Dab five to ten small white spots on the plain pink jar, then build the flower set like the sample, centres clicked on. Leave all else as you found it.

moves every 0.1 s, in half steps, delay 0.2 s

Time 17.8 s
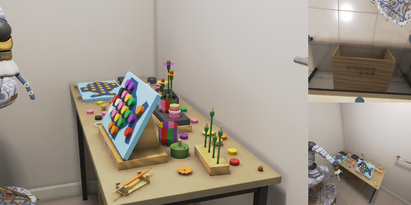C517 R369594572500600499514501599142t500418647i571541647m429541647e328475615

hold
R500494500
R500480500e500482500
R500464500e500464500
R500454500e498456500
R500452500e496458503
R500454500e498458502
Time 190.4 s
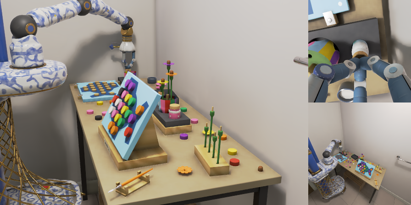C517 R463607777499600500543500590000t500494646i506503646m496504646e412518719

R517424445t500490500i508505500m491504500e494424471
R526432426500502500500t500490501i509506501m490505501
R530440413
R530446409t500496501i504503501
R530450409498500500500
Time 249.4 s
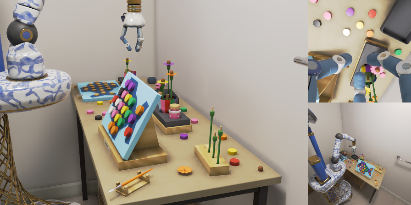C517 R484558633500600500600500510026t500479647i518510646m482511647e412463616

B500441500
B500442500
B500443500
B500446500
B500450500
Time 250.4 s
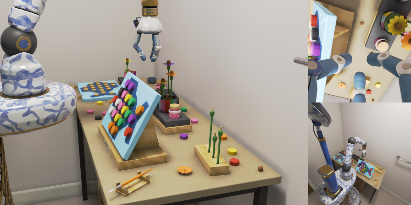C517 R500558581500600500600500510026t500479647i518510646m482511647e427463566

B500487500
hold
hold
hold
hold
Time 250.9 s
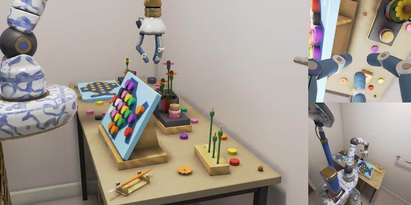C517 R502558574500600500600500510026t500479647i518510646m482511647e430463557

hold
R513500478
R530500453
R545500429
R553500414
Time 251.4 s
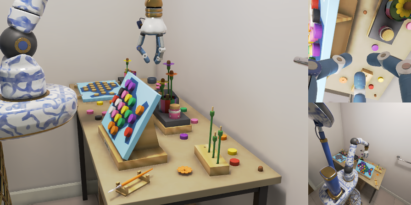C517 R504558571500600500600500510026t500479647i518510646m482511647e431463557

R558500407
R560500405
R558500407
R558500407
R558500407500500498500
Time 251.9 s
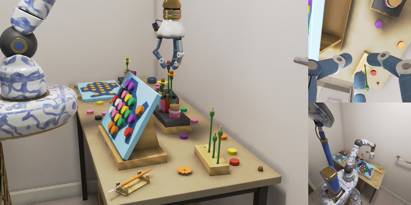C517 R521558545499600500600501510026t500479647i518510646m482511647e444470550

R560500407
R560500407
R558500407
R556502408500502498500
R556510408
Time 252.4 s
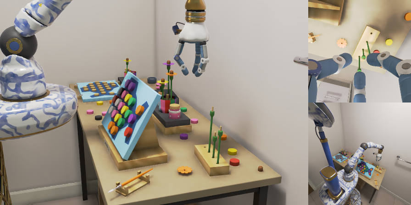C517 R536558519499600500600501510026t500479647i518510646m482511647e459482539

R553532416
R547558429
R533582449
R520592469
R510580486
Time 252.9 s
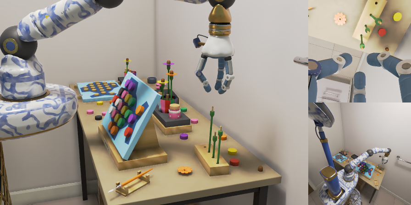C517 R548567499499600500600501509026t500479647i518510646m482511647e471499526

R506558497
R502530500
hold
hold
hold
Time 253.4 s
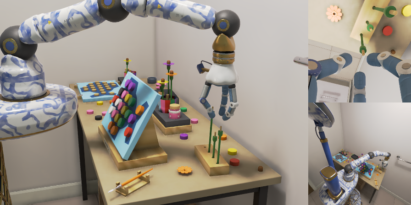C517 R550583496500600500600500509026t500479647i518510646m482511647e475509523

hold
R504518501
R506538503
R506546503
R504544501
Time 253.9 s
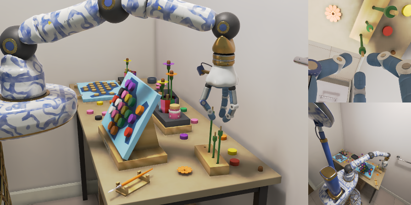C517 R551587496500600500600500509026t500479647i518510646m482511647e476511523

R502540500
R500534500
R498520500
R500506500
R500500500
